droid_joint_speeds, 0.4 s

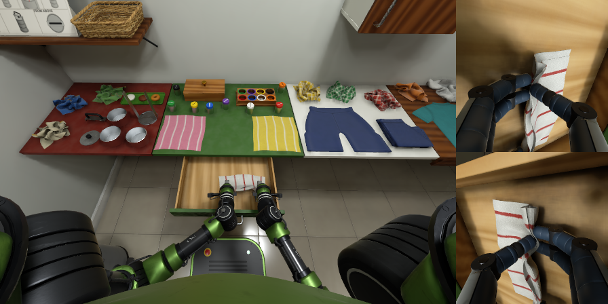R joints -24 -31 114 -53 -28 -120, 403 -153 731, 46 0 -89, -89 1 -46, 0, tips 0 -3 141, 12 10 144, -12 11 145. L joints -54 -17 105 -64 -56 -104, 404 4 733, 46 -1 -89, 89 0 46, 0, tips 0 6 141, 12 -10 145, -12 -9 144. Torso joints 573. Base. Head 0 57. Camera 100 0 1565, 54 0 -84, 0 -100 0

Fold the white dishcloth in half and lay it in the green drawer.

[-0.04, -0.02, 0.01, 0.03, -0.06, -0.02, 1.00, 0.000, 0.000, 0.000, 0.000, 0.000, 0.000, 0.000, 0.000, 0.000, -0.02, -0.01, 0.01, 0.09, -0.04, -0.04, 1.00, 0.000, 0.000, 0.000, 0.000, 0.000, 0.000, 0.000, 0.000, 0.000, 0.000, 0.000, 0.000, 0.000, 0.00, 0.00]
